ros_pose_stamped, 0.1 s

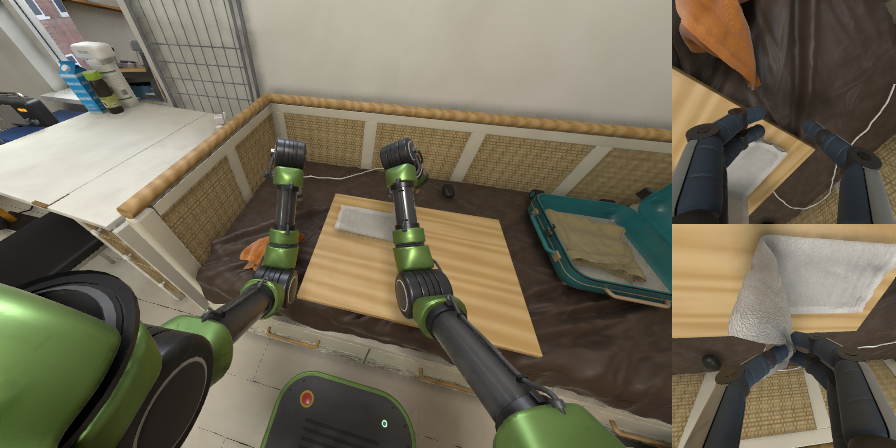R 753 -56 195, 39 12 -91, -14 99 7, 0, tips 0 -2 143, 12 15 145, -12 12 147. L 668 310 200, 12 7 -99, 84 53 14, 40, tips 0 29 145, 12 -28 147, -12 -28 146. Base. Head 14 48. Camera 111 20 719, 65 16 -74, 24 -97 0
right_pose: {position: {x: 0.7534, y: -0.0559, z: 0.1952}, orientation: {x: -0.060, y: 0.976, z: 0.047, w: 0.204}}
right_gripper: {position: 0.0000}
right_thumb: {thumb_x: 0.0000, thumb_y: -0.0019, thumb_z: 0.1431}
right_index: {index_x: 0.0115, index_y: 0.0149, index_z: 0.1450}
right_middle: {middle_x: -0.0115, middle_y: 0.0119, middle_z: 0.1467}
left_pose: {position: {x: 0.6682, y: 0.3102, z: 0.2004}, orientation: {x: 0.481, y: 0.874, z: 0.062, w: 0.036}}
left_gripper: {position: 0.0404}
left_thumb: {thumb_x: 0.0000, thumb_y: 0.0292, thumb_z: 0.1453}
left_index: {index_x: 0.0115, index_y: -0.0283, index_z: 0.1465}
left_middle: {middle_x: -0.0115, middle_y: -0.0283, middle_z: 0.1463}
base: {forward: 0.0000, left: 0.0000, turn_left: 0.000}
head: {pan: 0.243, tilt: 0.836}

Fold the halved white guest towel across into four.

right_pose: {position: {x: 0.7536, y: -0.0338, z: 0.1912}, orientation: {x: -0.065, y: 0.976, z: 0.044, w: 0.205}}
right_gripper: {position: 0.0005}
right_thumb: {thumb_x: 0.0000, thumb_y: 0.0212, thumb_z: 0.1273}
right_index: {index_x: 0.0115, index_y: -0.0031, index_z: 0.1368}
right_middle: {middle_x: -0.0115, middle_y: -0.0133, middle_z: 0.1343}
left_gripper: {position: 0.0406}
left_thumb: {thumb_x: 0.0000, thumb_y: 0.0293, thumb_z: 0.1452}
left_index: {index_x: 0.0115, index_y: -0.0288, index_z: 0.1467}
left_middle: {middle_x: -0.0115, middle_y: -0.0286, middle_z: 0.1464}
base: {forward: 0.0001, left: -0.0001, turn_left: 0.000}
head: {pan: 0.241, tilt: 0.837}
